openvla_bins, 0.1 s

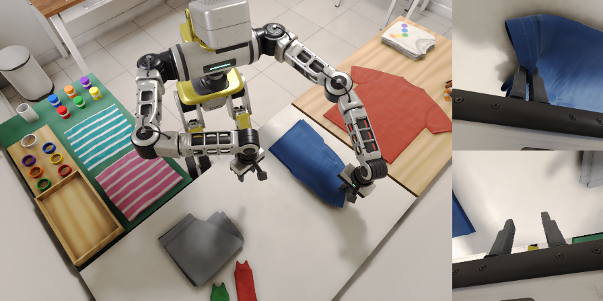R 71 80 1031, 4 51 86, -75 59 -32, 44. L 432 140 1099, -7 39 92, -70 -68 23, 6. Base. Camera 1061, -3 -51 -86

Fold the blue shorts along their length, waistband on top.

128 128 128 128 128 128 102 126 123 124 127 129 128 10 128 128 128
